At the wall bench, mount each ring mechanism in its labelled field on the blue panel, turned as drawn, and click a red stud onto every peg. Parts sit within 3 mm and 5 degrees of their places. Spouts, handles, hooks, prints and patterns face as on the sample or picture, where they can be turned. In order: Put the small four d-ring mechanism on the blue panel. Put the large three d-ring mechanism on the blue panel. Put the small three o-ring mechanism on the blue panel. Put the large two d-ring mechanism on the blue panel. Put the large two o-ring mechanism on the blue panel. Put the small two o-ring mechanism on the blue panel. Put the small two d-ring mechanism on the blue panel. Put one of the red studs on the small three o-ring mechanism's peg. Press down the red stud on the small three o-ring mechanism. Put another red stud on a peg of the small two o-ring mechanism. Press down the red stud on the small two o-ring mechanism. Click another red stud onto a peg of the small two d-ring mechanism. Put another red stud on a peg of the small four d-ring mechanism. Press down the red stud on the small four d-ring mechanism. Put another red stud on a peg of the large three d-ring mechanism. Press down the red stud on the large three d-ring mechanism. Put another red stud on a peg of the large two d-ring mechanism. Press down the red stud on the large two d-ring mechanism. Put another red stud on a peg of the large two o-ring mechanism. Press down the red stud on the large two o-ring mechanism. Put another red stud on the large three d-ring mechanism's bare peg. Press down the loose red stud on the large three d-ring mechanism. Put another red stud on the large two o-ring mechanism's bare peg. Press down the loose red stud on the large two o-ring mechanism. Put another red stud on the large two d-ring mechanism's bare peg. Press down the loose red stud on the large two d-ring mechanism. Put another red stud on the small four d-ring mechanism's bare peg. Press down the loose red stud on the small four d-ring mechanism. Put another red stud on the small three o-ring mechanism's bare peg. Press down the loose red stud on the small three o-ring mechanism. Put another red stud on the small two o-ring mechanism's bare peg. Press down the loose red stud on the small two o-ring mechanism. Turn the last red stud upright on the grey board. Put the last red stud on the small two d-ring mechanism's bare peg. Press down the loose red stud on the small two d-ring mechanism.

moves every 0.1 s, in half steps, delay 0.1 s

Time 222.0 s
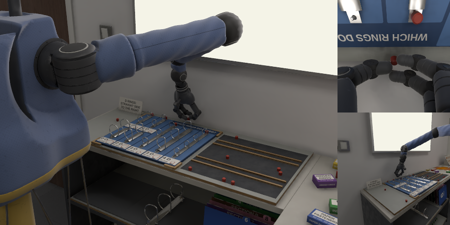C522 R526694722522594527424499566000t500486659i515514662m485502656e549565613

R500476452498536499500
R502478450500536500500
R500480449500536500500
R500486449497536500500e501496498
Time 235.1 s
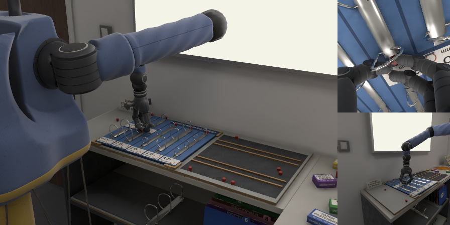C522 R469698694506600504455500589000t500486659i515513661m485502656e538565628

hold
hold
Rt500506497i500491495
R497494500t500501499i500498499
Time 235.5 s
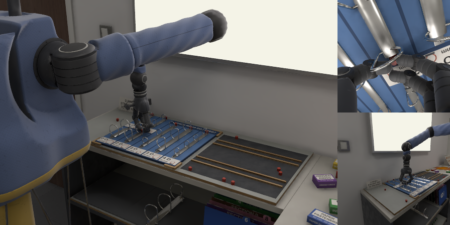C522 R469698694506600504455499589000t500486659i515513661m485502656e538565628

R497488500t500499500i500501500m500501500
R498484499t500497500i500503500m500503500
R505484494t500496500i500504500m500504500
R512488489t500494500i500506500m500512502e508488486
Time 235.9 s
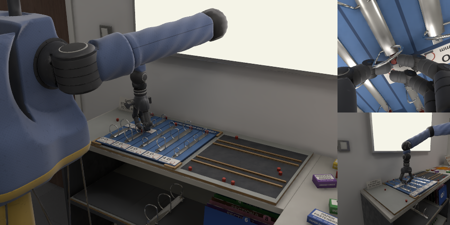C522 R470696694506600504455499589003t500484660i515515661m485504656e538564628

R517494485t500497499i500503499m500512502
R517500485m500510503
R509504492
R501508498
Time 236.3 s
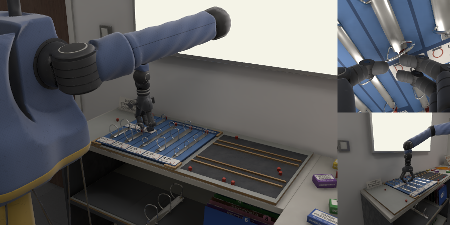C522 R473696691506600504455499589015t500480659i515518660m485516659e540562624

R497510500
R497510500t500501500
R498514499i500501502
R498516499
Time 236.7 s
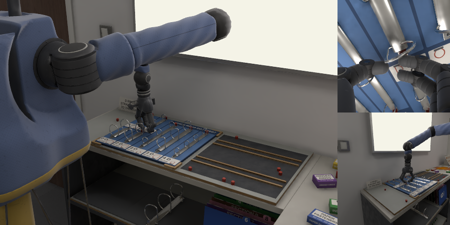C522 R473697691506600504455499589014t500480659i515517657m485517660e541563624

R498520499i500502504
R500522497i500503506
R501522496i500504508
R501524496i500505509
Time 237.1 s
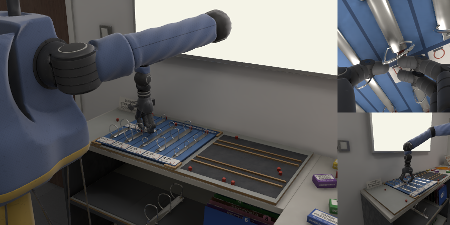C522 R473698692505600504455498589013t500481659i515515654m485517660e541564624

Ri500506510
Ri500508512
Ri500509513
Ri500510514
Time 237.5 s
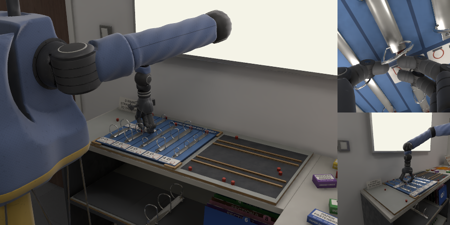C522 R473698692504600505455498589012t500481659i515514654m485517660e541565624

R502520491t500496500i500516514m500504500
R502508491i500518514
R502492491i500519514
R499470494i500519512e495476503
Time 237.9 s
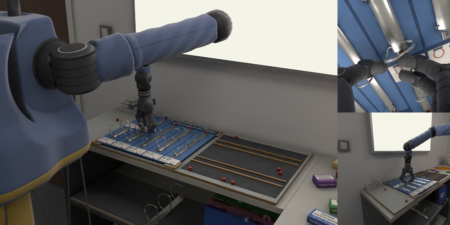C522 R473697691504600504455498589019t500477659i515517659m485520660e542564623

R496446499i500518509e490456502
R489418501i500507501
R483402499i500492493
R464414497i500488491
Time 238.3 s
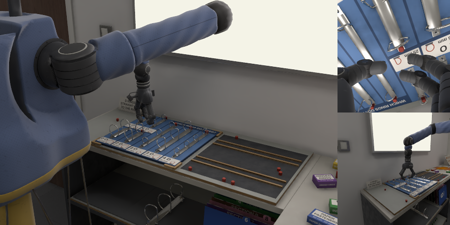C522 R473684691506600504455499589028t500477659i515533669m485521660e541556622

R444440496e471456523
R419474499e445446549
R402500498i500498499e433464564
R393520496e436502569
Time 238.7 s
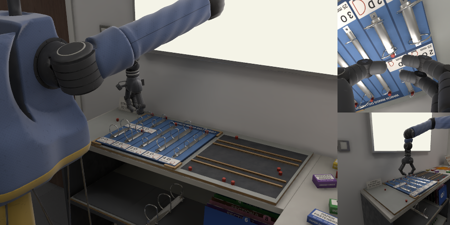C522 R459674690506600504455499589023t500477659i515523661m485521660e534544627

R394530494e443526567
R395534493e444534566
R395532493e436534567
R394532494
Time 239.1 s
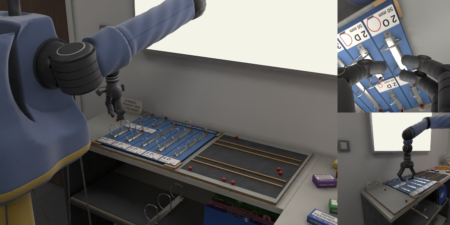C522 R436680689506600503455500589022t500477659i515522660m485521660e519546643

R393534496
R397536494
R401536495e425536555
R417536495
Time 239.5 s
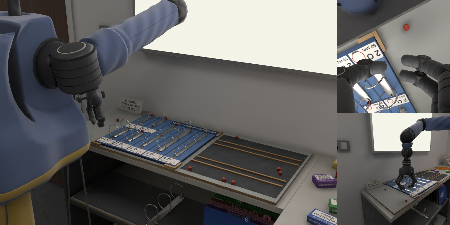C522 R414688688506600503455500589022t500477659i515522660m485521660e503554657

R434534496
R458530497
R478524498
R490514497
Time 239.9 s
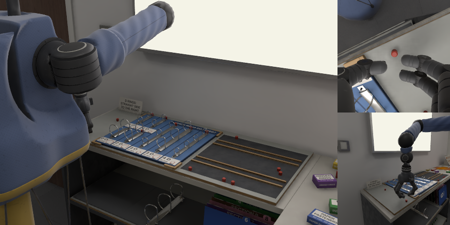C522 R402696688507600503455500589022t500477659i515522660m485521660e490561665

hold
hold
hold
R497506500t500505500i500494500m500496501
R497514500
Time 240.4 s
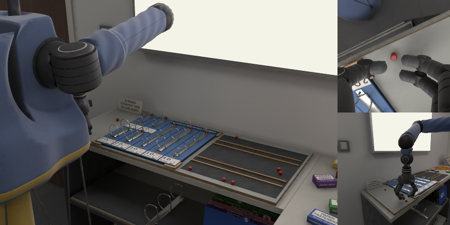C522 R401697687506600504455500589022t500477659i515522660m485521660e490562666

R497518500i500494500m500495500
R499516502t500503500i500494500m500494500
R498512499t500503500i500494500m500495500
R498508499t500504500i500494500m500495500
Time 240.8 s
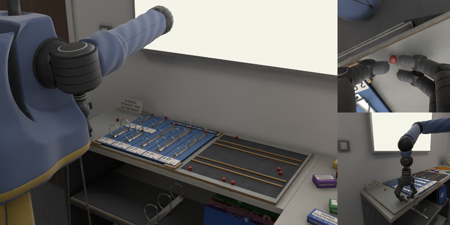C522 R401701688506600504455500589011t500482659i515515661m485516660e489565667

Rt500504500i500494500m500494500
Rt500499499i500499499
Rt500502498i500497498m500499499
Rt500505496i500495496m500498497
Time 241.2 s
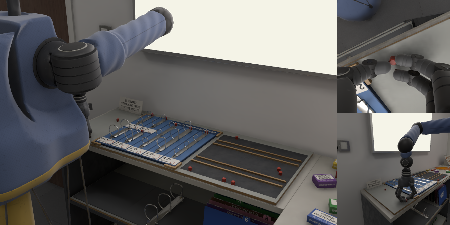C522 R401702688506600504455499589004t500483660i515511662m485509661e489566667

Rt500509495i500493496m500496496
Rt500510495i500491495
Ri500490495m500496498
Ri500489495m500498500
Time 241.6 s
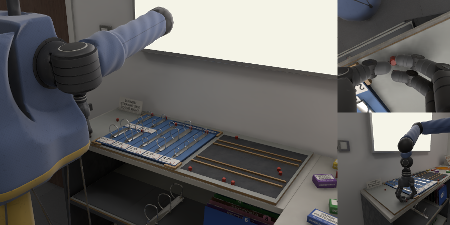C522 R401702688506600504455499589002t500485658i515512661m485506657e489566667

R498496499
R498484499
R500470500t500509496i500487494m500499500e501474496
R507462503500498500500
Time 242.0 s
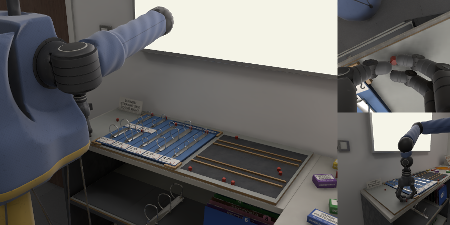C522 R401700688506600504455499589001t500485658i515513662m485504657e490566666

R521460509500496500500
R543464517498492499500
R564466526500490500500
R577462532500488500500t500509494i500486492m500499500
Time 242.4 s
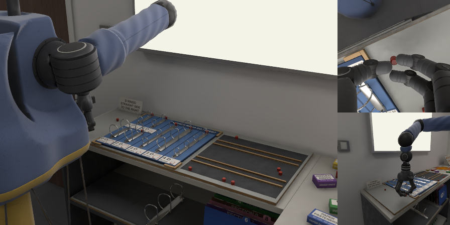C522 R406693690506600504452500588000t500486659i515513663m485503657e494558663

R585460532500486500500e560460454
R586460533501486498500
R585458535500486497500
R582458535498488499500
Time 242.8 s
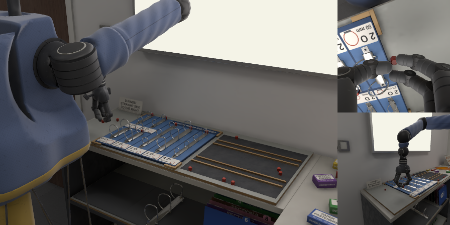C522 R425685697506600505443499582000t500486659i515513663m485502657e507550653

R580462531500488500500e546472455
R576464530501488498500e538470459
R562470525501490498500e529478467
R548486520500492500500e524492476
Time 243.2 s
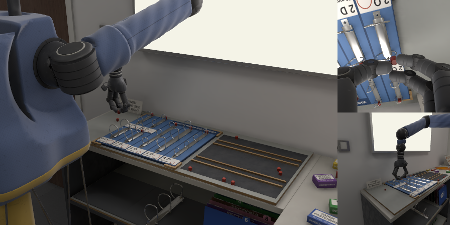C522 R443676704505600505436500576000t500486659i515513663m485502657e517543644

R536504516500494500500
R519532508500496497500
R505556504
R497564500
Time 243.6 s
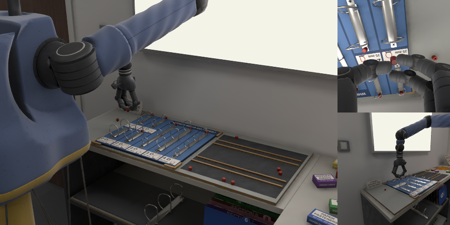C522 R451678708505600505432500573000t500486659i515513663m485502657e520543641

R497558497e500542513
R497544497502500501500e502532507
R498530499
R498512499t500508495i500485491
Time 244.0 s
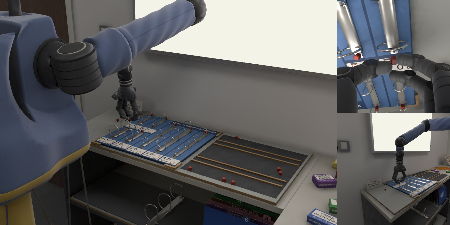C522 R452691708505600505432500573000t500486659i515513663m485502657e520552644

hold
R497498500
hold
hold
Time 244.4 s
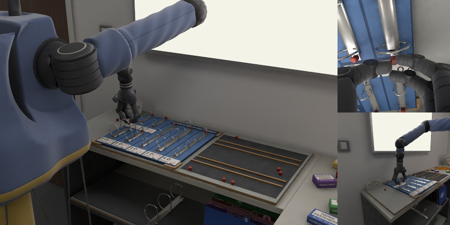C522 R452693708505600505432500573000t500486659i515513662m485502657e520553644

hold
R496500499
R494504498
R494508495
R494508495
R494508498
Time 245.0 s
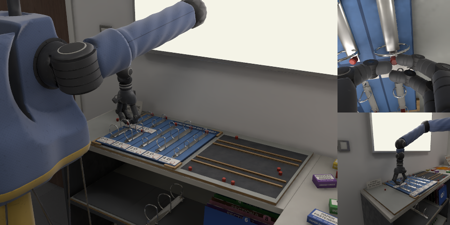C522 R451694707505600505432500573000t500486659i515513662m485502657e520555644

R496506499
R497504497
R497502497
R498504499
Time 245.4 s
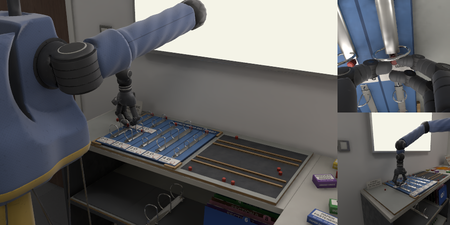C522 R451696707505600505432500573000t500486659i515513662m485502657e520556645

R497506500
R497508500
R498508499
hold
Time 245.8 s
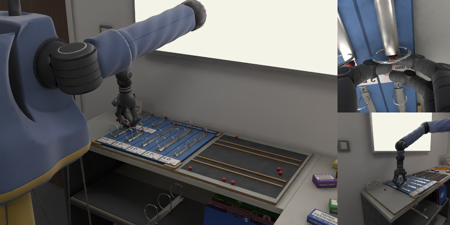C522 R451697707505600505432500573000t500486659i515513662m485502657e520557645

hold
hold
hold
Rt500505498i500491496
R498496499t500501500i500499500
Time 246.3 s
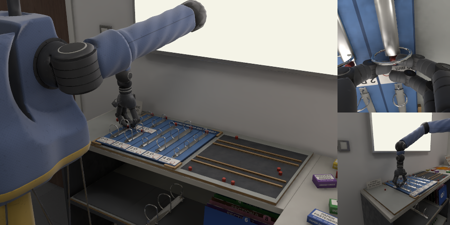C522 R451698707505600505432500573000t500485660i515513662m485502657e520558645

R498490499t500499500i500501500m500501500
R498486499t500497499i500503500m500503500
R505486497t500495499i500504499m500505500
R515488494t500494500i500506499m500512502
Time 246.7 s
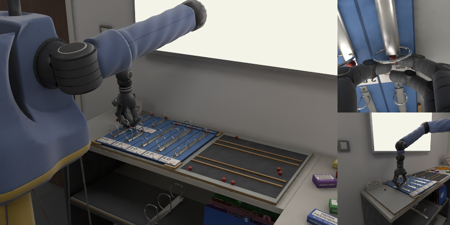C522 R451697707505600505432500573002t500484660i515514662m485503657e520557645

R522494492t500497500i500504499m500512503e514494486
R520500491i500502499
R511504496t500501499m500505501
R501508498m500502501
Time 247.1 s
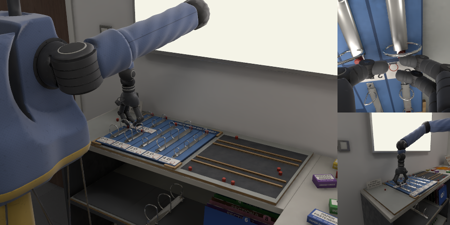C522 R455696705505600505432500573015t500480659i515519661m485515659e523555642

R497510500
R497512500
R500514500m500501500
R501518498
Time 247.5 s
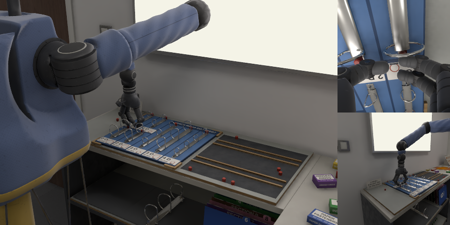C522 R455697706505600505432499573014t500480658i515517658m485517660e524557642

R501520498i500502504
R501522498i500503506
R503524497i500504507
R503526497i500505509
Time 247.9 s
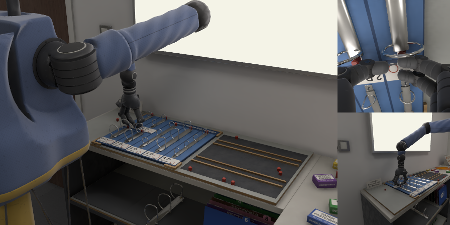C522 R455698706504600506432498573014t500480658i515515654m485518660e524558642

Ri500506511
Ri500507512
Ri500509513
Ri500510514
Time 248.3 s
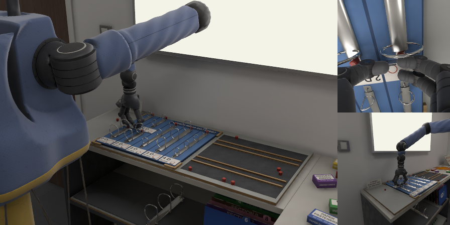C522 R455698706503600506432498573013t500480658i515514654m485518660e524559642

R505522494t500496500i500515514m500503500
R503510493i500517514
R503494493i500519514m500503500e491486505
R502472494499498494500t500499500i500518512
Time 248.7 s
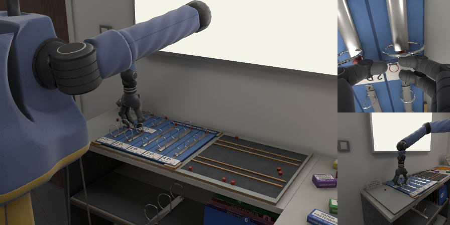C522 R455697705503600505432498573019t500477658i515517659m485521660e525558641

R501450496501492496500i500517509
R503432487500480497500i500509502
R510424475500470497500i500493493e514438467
R520434459498466499500i500489491
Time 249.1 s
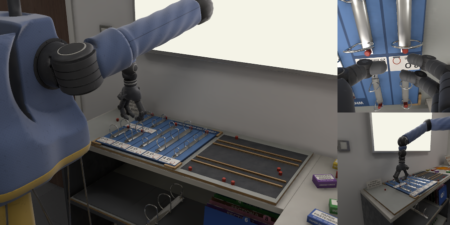C522 R457686703504600506424499565028t500477658i515533669m485522660e525550638

R531450445498464499500i500490493
R539472436500464500500
R541490433500464500500e547484435
R541502433497464500500e545490438
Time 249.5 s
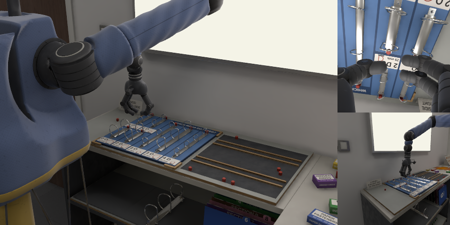C522 R465677691503600507409499542023t500477658i515522660m485522660e533539626

R540506432497464500500e546500437
R541508430498464499500e546502434
R541508430500464500500e544502430
R539506429500464500500e545506426
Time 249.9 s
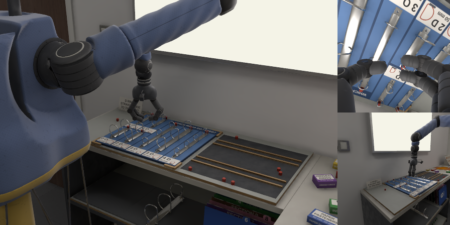C522 R474679676501600507401500516023t500477658i515522660m485522660e543537612

R539506429498464499500e542506426
R541508430498464499500e543516421
R541508433498464499500e554546410
R541508430500464500500
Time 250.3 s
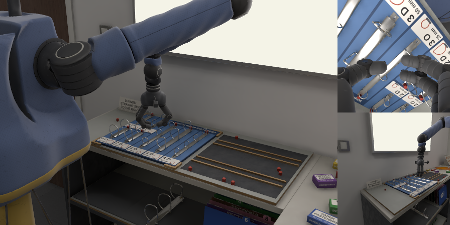C522 R484681661499600507401500488023t500477658i515522660m485522660e552539595

R541508430500464500500e546544398
R541506430498464499500e542550397
R541506430498464499500
R541508430498464499500e529536397
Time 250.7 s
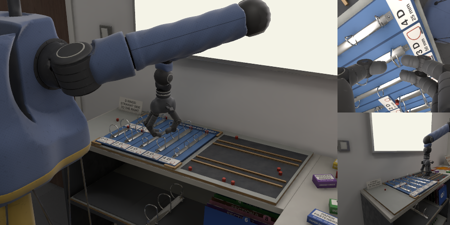C522 R493683645497600507408500461023t500477658i515522660m485522660e562549573

R540508432498464499500e527548393
R540508432498464499500e522546390
R541508430500464500500e512530389
R541508430500464500500
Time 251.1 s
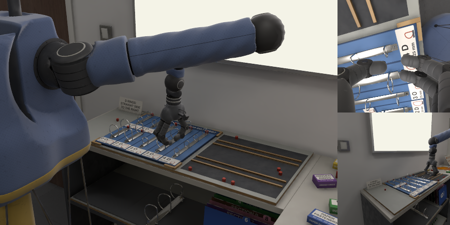C522 R503685630495600506422500437023t500477658i515522660m485522660e568558550

R541508430498464499500
R540512432500464497500
R537520435500464497500e496522407
R532530444498466499500e495532424
